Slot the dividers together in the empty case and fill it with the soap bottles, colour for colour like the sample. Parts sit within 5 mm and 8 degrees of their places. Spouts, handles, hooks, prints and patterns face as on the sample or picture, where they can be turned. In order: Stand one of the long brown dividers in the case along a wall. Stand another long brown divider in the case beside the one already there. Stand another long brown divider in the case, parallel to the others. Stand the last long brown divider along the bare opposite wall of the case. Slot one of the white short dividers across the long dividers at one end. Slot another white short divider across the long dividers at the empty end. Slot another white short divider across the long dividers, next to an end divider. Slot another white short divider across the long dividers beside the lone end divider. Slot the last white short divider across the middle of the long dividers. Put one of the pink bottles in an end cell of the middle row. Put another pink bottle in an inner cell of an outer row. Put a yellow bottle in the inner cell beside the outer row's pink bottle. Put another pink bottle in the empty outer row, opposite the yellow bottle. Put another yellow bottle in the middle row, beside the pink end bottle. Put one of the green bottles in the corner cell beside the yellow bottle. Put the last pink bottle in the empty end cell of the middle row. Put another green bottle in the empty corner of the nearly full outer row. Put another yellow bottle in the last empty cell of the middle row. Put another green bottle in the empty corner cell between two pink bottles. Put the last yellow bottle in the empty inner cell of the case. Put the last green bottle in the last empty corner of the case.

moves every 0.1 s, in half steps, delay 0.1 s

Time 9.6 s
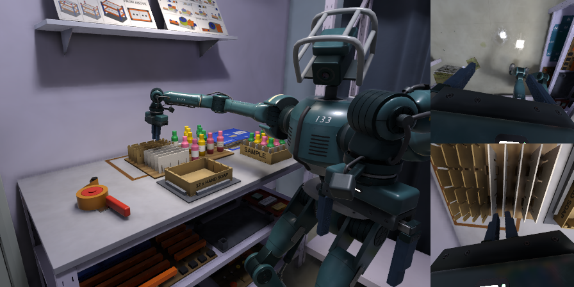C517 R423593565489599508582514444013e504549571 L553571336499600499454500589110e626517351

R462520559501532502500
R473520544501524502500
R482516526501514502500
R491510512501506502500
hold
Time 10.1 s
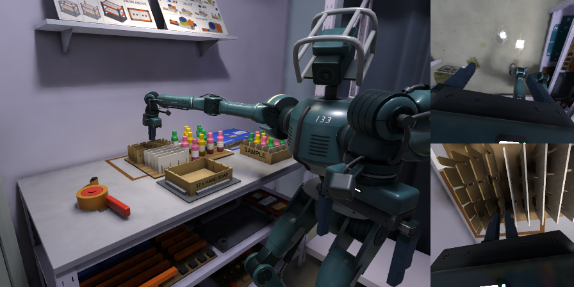C517 R416598577490599511567515427013e496549559 L553571336499600499454500589110e626517351

hold
hold
R499514506
R499530511501500502500
R499540511
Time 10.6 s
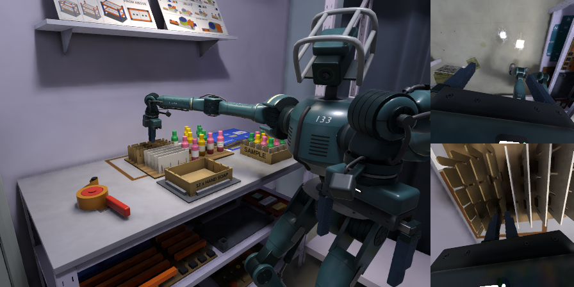C517 R416601578489599512567516427013e496550558 L553571336499600499454500589110e626517351

R499540508
R500536503
R500530500
R500518500
hold
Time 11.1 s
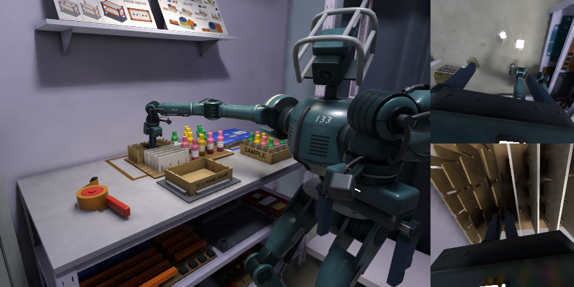C517 R416610579489599512567516427013e496554559 L553571336499600499454500589110e626517351

hold
R500500500500500500494
hold
hold
hold
R500500500501500502497
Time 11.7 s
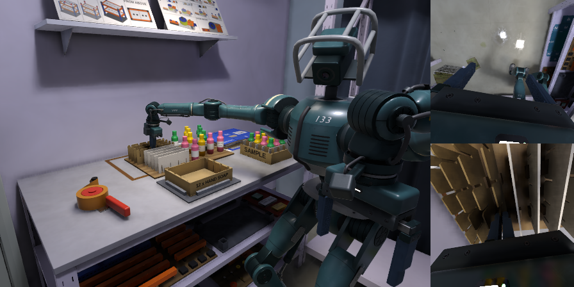C517 R416611579489599512567516427004e496555559 L553571336499600499454500589110e626517351

hold
hold
R498500501501500502504
hold
R497500502502500503497
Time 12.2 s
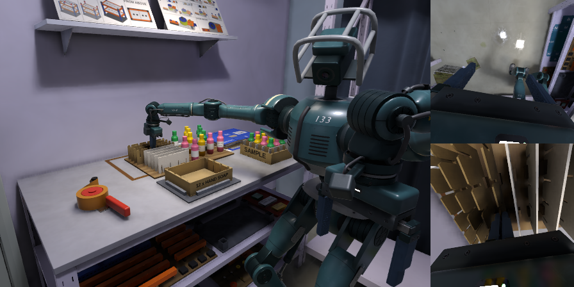C517 R416611579490599511567515427004e496555559 L552571336500600499454500589110e626517351

hold
R500500500500500500500
hold
hold
R497500502505500504511
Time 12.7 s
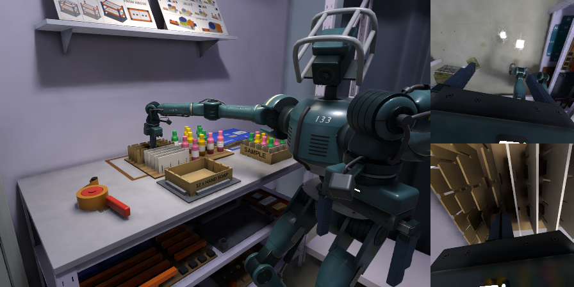C517 R416611579490599510567514427002e495555559 L552571336500600499454500589110e626517351

R495498504505502504504
hold
hold
R497500502
hold
